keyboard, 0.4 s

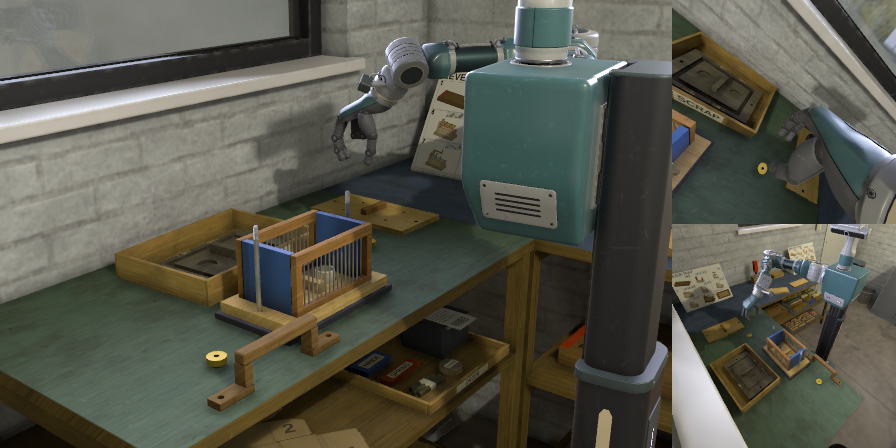R 35 417 1613, -2 100 3, -77 -3 63, 42, tips 15 18 124, 24 75 125, 7 75 125, -10 40 66, -21 39 60. Base. Camera 1486, 0 33 94, 100 1 0

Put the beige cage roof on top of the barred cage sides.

> d16 w94 x1
